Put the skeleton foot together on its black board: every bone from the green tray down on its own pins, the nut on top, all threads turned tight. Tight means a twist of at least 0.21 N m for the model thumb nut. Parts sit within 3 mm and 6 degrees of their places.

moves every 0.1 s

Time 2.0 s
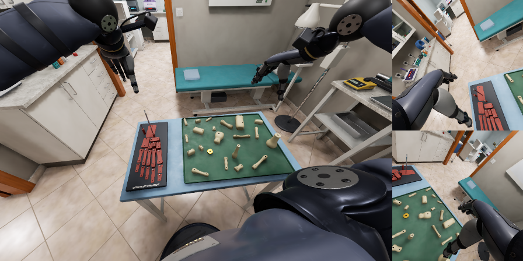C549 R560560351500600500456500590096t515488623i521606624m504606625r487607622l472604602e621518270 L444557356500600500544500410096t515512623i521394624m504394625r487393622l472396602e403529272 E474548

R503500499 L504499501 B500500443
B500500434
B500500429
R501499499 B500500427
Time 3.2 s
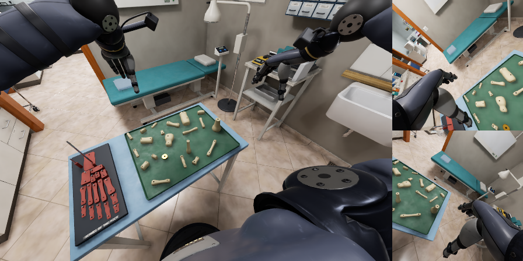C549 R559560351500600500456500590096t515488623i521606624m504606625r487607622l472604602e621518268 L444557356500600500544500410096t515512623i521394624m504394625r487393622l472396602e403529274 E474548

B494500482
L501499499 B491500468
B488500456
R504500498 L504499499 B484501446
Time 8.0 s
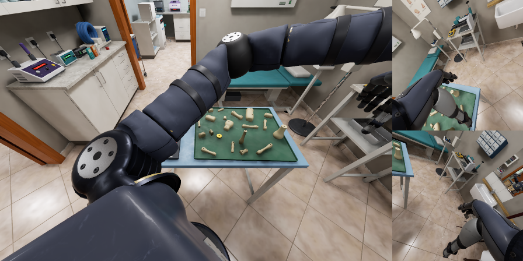C548 R632560199500600500577500564096t515488623i521606624m504606625r487607622l472604602e566518119 L611557310503600494425498434096t515512623i521394624m504394625r487393622l472396602e521528333 E551548

L504501489487496495500e496498503
L505501488484494494500e495498504
L505500486482492494500e494498504
L505498484479491494500e494497504
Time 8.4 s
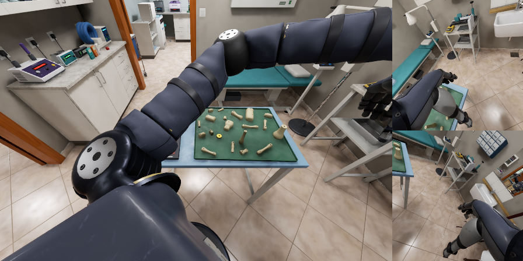C548 R632560199500600500577500564096t515488623i521606624m504606625r487607622l472604602e566518119 L614558304512595472430488429096t515512623i521394624m504394625r487393622l472396602e519527334 E551548

L505496483476490494500e492496505
L505494482473488494500e491496506
L505491482469485495500e491496506
L506488483466483496500e490496506
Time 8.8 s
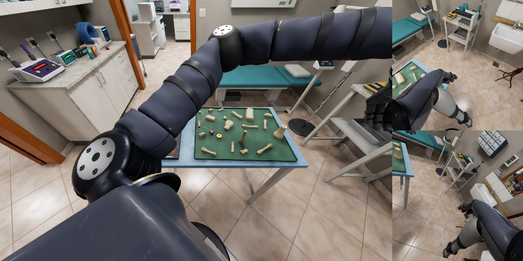C548 R632560199500600500577500564096t515488623i521606624m504606625r487607622l472604602e566518119 L617555295528576441442465427096t515512623i521394624m504394625r487393622l472396602e515526337 E551548

L506484484463482497500e489496506
L506481486460481498500e487496507
L506476489457479500500e488495506
L506472494454478502500e488496506
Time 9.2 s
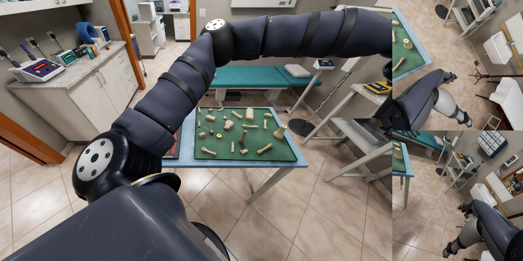C548 R632560199500600500577500564096t515488623i521606624m504606625r487607622l472604602e566518119 L621545288551532420460427445096t515512623i521394624m504394625r487393622l472396602e510524339 E551548

L506470498450477504500e488497507
L506468503447476506500e487497507
L505466507443477507500e487498507
L504467512440477509500e487500507
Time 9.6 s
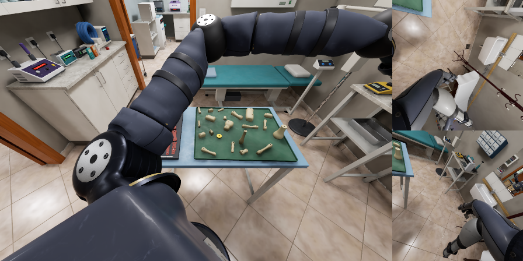C548 R632560199500600500577500564096t515488623i521606624m504606625r487607622l472604602e566518119 L624529290577479440476403504096t515512623i521394624m504394625r487393622l472396602e505522342 E551548

L503469517437478511500e488501507
L501474522434480513500e489502507
L500480525433482513500e489501506
L499487527433482514500
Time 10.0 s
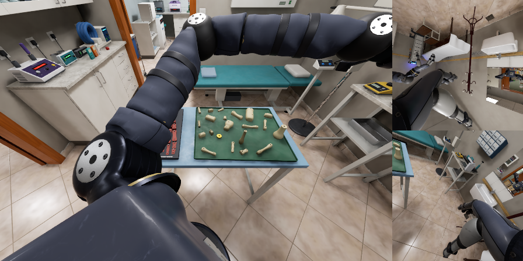C548 R632560199500600500577500564096t515488623i521606624m504606625r487607622l472604602e566518119 L626517301593464499478442579096t515512623i521394624m504394625r487393622l472396602e500522344 E551548

L497496528433483515500
L495504528433483515500e491505506
L493514528434483515500e491503505
L490520528436482515500e490502505
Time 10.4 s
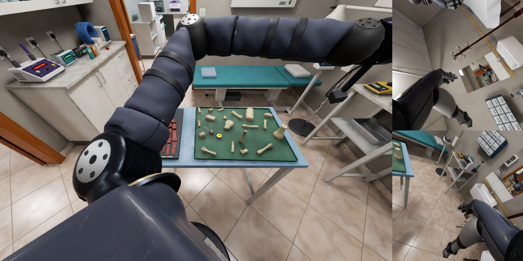C548 R632560199500600500577500564096t515488623i521606624m504606625r487607622l472604602e566518119 L624520315591508541458526587096t515512623i521394624m504394625r487393622l472396602e496523346 E551548

L486528529438479515500e489501505
L481533531441475515500e488499504
L475536534444472514500e486497504
L468537540449467513500e483494503
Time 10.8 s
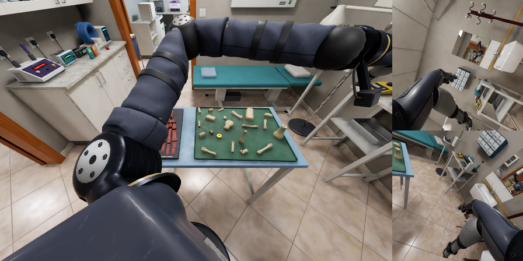C548 R632560199500600500577500564096t515488623i521606624m504606625r487607622l472604602e566518119 L615536328568564537427566520096t515512623i521394624m504394625r487393622l472396602e491523348 E551548

L460535546455462512500e480490502
L452531550462460511500e478487500
L446525552470458510500e475486499
L440519552476458509500e474486498
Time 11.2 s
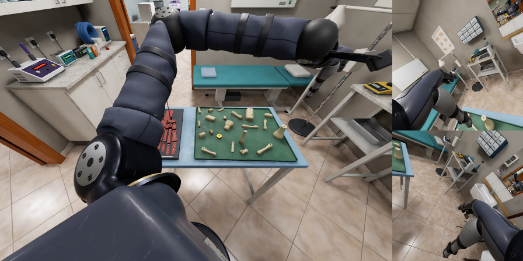C548 R632560199500600500577500564096t515488623i521606624m504606625r487607622l472604602e566518119 L597549345542588522428547450096t515512623i521394624m504394625r487393622l472396602e481519349 E551548

L436514549481459508500e473486497
L433509545485460507500e473486496
L432506539487462507500e474488496
L434503532489464506500e476490496
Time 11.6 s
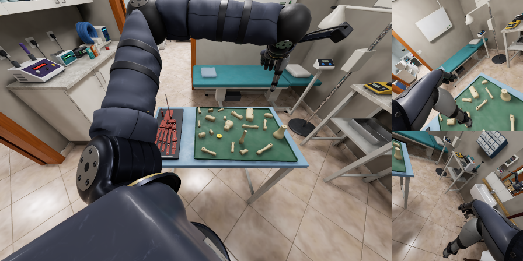C548 R632560199500600500577500564096t515488623i521606624m504606625r487607622l472604602e566518119 L565556366519597514475518405096t515512623i521394624m504394625r487393622l472396602e469514348 E551548

L438502525491467506500e478492495
L442501519493470506500e480494495
L448499514494474505500e482495496
L454499509494477505500e484496496
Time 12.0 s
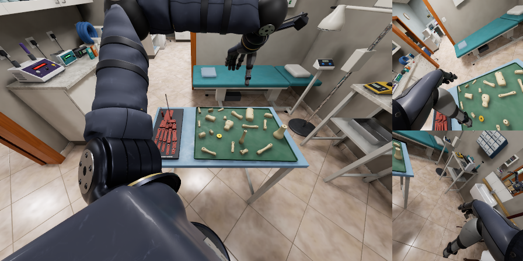C548 R632560199500600500577500564096t515488623i521606624m504606625r487607622l472604602e566518119 L539557374508599507519506402096t515512623i521394624m504394625r487393622l472396602e459512346 E551548

L460499506495480505500e487497496
L467499504496484504500e489498497
L474499502497488503500e491498498
L481499501498491503500e493499498
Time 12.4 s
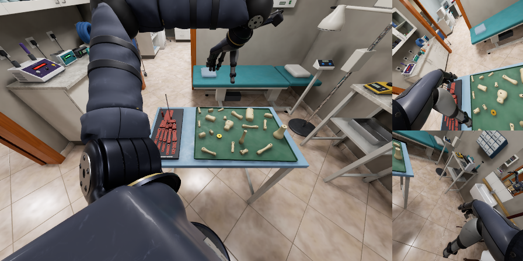C548 R632560199500600500577500564096t515488623i521606624m504606625r487607622l472604602e566518119 L524557375502600501543501410096t515512623i521394624m504394625r487393622l472396602e454511345 E551548

L487499501498493502500e496499499
L493499500
hold
L500500500
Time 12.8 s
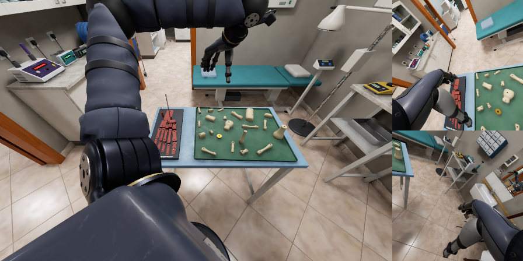C548 R632560199500600500577500564096t515488623i521606624m504606625r487607622l472604602e566518119 L520557375500600500548500412096t515512623i521394624m504394625r487393622l472396602e452511345 E551548

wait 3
Li499500500m500510500r500504501
Li497500500m500534493r500524499l501512505
Li495500500m501555471r501558481l504543504
Li495500500m502550457r502560455l507563481
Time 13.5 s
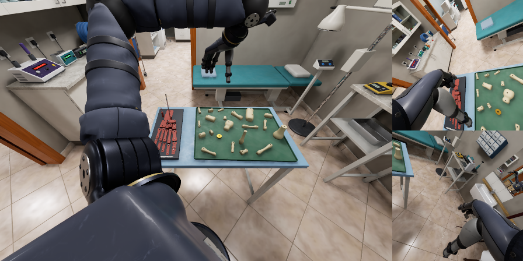C548 R632560199500600500577500564096t515488623i521606624m504606625r487607622l472604602e566518119 L521557375500600500548500412092t515512623i519394624m504417622r487409622l472403606e452511345 E551548

Lm502528461r503539449l506551456
Lm501508479l503523456
Lm501503492r501501488
Lm500500495l500499494
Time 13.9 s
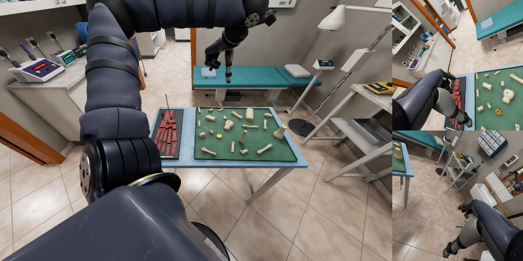C548 R632560199500600500577500564096t515488623i521606624m504606625r487607622l472604602e566518119 L521557375500600500548500412072t515512623i515395624m506457578r490461570l479462563e452511345 E551548

Lm500500496r500499496l500499497
hold
hold
R503502499 L500504500t500495502i500511502
